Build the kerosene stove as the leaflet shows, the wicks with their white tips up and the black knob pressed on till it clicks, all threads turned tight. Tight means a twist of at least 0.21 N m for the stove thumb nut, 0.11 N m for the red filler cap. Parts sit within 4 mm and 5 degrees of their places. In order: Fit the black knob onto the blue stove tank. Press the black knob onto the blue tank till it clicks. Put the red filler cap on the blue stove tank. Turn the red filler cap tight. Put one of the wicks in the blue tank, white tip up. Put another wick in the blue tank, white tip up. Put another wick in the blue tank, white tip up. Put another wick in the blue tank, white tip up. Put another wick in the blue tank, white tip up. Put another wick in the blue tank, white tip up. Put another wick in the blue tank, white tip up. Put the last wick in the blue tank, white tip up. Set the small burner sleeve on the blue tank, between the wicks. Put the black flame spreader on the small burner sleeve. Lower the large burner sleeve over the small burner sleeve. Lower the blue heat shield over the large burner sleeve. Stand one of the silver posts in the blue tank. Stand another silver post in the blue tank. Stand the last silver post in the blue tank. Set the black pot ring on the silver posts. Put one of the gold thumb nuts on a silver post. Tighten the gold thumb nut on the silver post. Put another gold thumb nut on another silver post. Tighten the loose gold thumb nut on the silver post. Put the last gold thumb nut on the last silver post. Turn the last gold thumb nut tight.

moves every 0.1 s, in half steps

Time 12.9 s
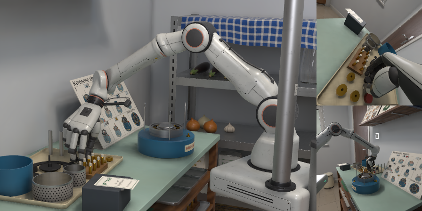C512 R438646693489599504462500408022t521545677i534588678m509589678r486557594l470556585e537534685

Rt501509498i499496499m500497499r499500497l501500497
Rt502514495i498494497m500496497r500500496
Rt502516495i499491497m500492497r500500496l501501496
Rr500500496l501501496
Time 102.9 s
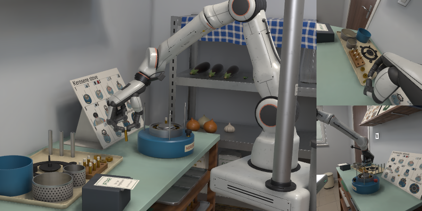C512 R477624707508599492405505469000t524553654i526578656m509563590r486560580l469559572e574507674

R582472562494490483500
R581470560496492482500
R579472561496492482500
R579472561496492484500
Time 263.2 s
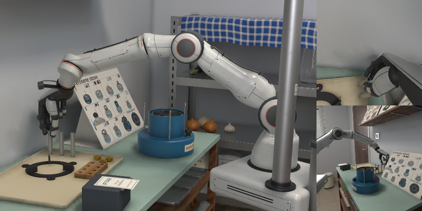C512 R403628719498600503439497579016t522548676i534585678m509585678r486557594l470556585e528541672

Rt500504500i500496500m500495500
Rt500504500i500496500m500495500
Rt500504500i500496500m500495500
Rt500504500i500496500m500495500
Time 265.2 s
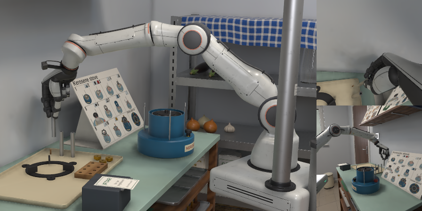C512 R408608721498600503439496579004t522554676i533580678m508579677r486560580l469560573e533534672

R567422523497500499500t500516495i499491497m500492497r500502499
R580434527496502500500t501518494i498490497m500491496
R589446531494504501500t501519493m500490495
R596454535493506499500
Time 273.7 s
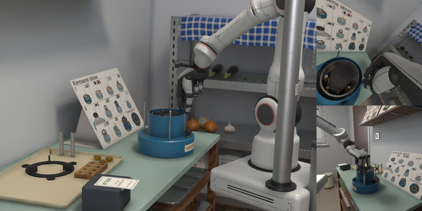C512 R532611756499600505470495595008t523552676i535582678m509579677r486561579l469560572e604502650

Rt499495500i499505500m500506500r500499502l500499502
Rt499492499i499508499m500508500l500500504
Rt499494500r500497508l500498505
Ri500503500m500504501r500498505l501497508
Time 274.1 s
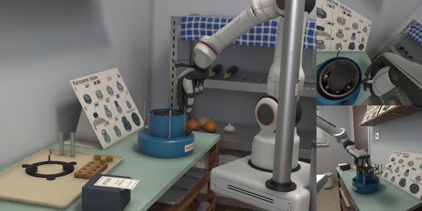C512 R532611756499600505470495595022t522545676i534589677m509587677r486559583l468559576e604502649

Rt500497501i500501501m500503501r500496506
R500484500t500497500i500502500m500504500r500497505l502498504
R500466500i500502500m500503500r500498504l501500502
R494448496r500500503l501500502
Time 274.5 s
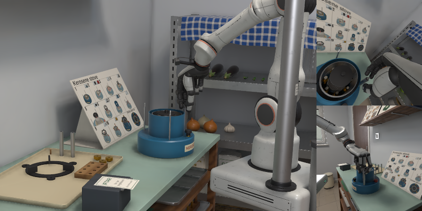C512 R532607756499600505470495595029t521542676i534592678m509592678r486555591l470555583e606502648

R480436492r500501502
R454442483r500501502
R428460476498502501500l500500501
R407480470r500501501
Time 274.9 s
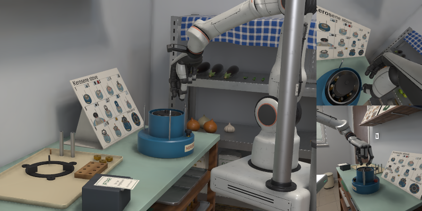C512 R522595753499600506471494595030t521541676i534592678m509592678r486556593l470556584e607502648

R401496467
R398506466
R398510466498502501500
R399512468
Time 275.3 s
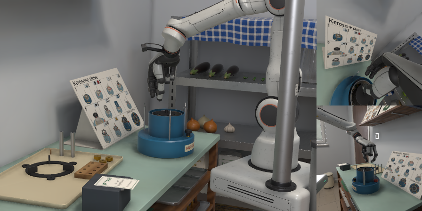C512 R500596745499600505472495596030t521541676i534592678m509592678r486557593l470556585e597501657

R401512467498502501500
R401512467
R398512466499502503500
R402510468
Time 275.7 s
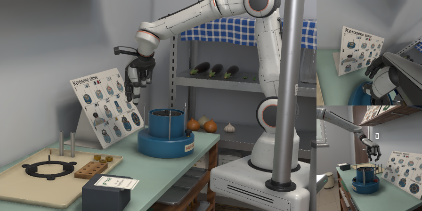C512 R477599738500600505474495596030t521541676i534592678m509592678r486557593l470556585e581504664

R401510467
R403510466499502503500
R401510467
R401510467
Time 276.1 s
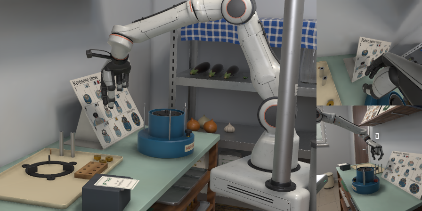C512 R454601730500600504476496597030t521541676i534592678m509592678r486557593l470556585e564510667

R401510467498500501500
R403512468498502501500
R401514467
R405520467
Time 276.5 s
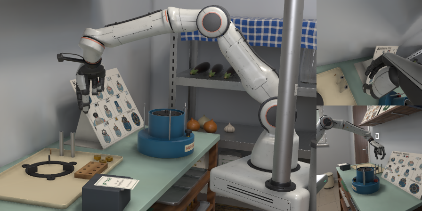C512 R432605723500600504477497597030t521541676i534592678m509592678r486557593l470556585e544522668

R408528468500500504500
R425542475500502504500
R445550483
R467546492
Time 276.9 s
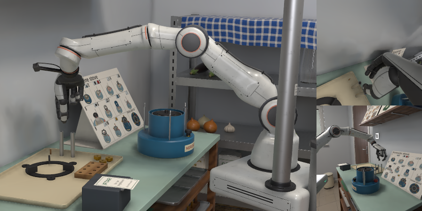C512 R415614717500600504478496598030t521541676i534592678m509592678r486557593l470556585e529537667

R487534497501500502500
R500516500
R502504499
R503498501
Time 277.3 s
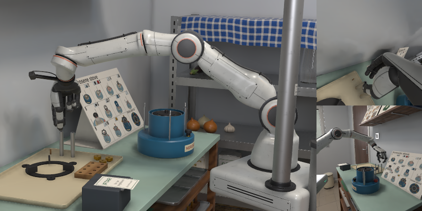C512 R412619716499600504478496598030t521541676i534592678m509592678r486557593l470556585e527541667

hold
hold
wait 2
R504496500
hold
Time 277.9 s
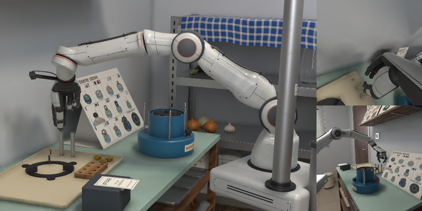C512 R413619716499600504478496597030t521541676i534592678m509592678r486557593l470556585e527540667

hold
R503498501
hold
R504504500
R508520498498500501500
R510532497
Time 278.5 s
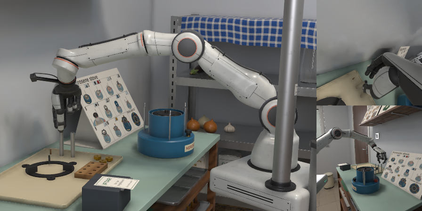C512 R413622716499600503478497598030t521541676i534592678m509592678r486557593l470556585e527540667

R508534498
R504526498
hold
R503500501
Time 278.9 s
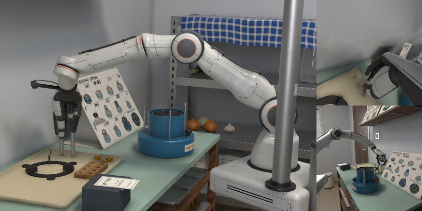C512 R414627716499600503478497597030t521541676i534592678m509592678r486557593l470556585e527541667

hold
hold
R504500498t500504500i500496500m500496500
R504502498m500495500
Rt500504500i500495500m500495500
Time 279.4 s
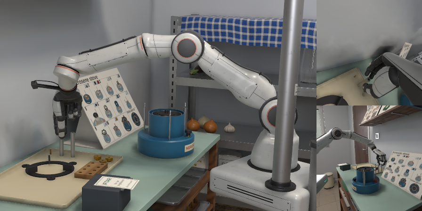C512 R414627716499600503478497598024t521544676i534589678m509589678r486557593l470556585e527540667

Rt500503500i500495500m500495500
Rt500503500i500495500m500495500
Rt500503500i500495500m500495500
Rt500504500i500495500m500495500
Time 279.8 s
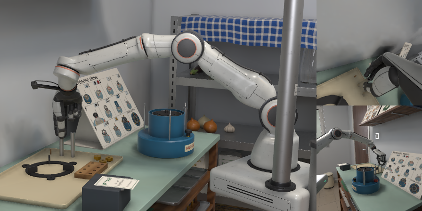C512 R414627716499600503478497598014t522548676i534583678m509583678r486557593l470556585e527540667

Ri500495500m500495500
Rt500504500i500495500m500495500
Rt500501500i500495500m500495500
Ri500499500m500499500
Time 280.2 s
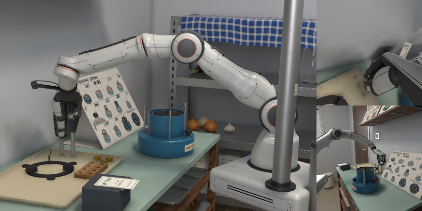C512 R414627716499600503478497598007t522550677i534578679m509577679r486557593l470556585e527540667

Rt500509497i499496498m500497497r500500499l501500498
Rt501518494i498494497m499494496r500500496l501500496
Rt502523492i497490496m499490495
Rt502521493r500500496l501501496
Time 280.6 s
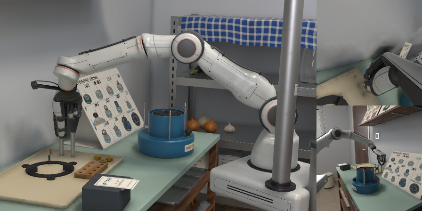C512 R414628716499600503478497598003t521553676i534578678m508577677r486557590l470556582e527540667

Rr499500496l501501496
Ri498489496r499500496
Rr500501496l500501497
Rr500501496l500501497
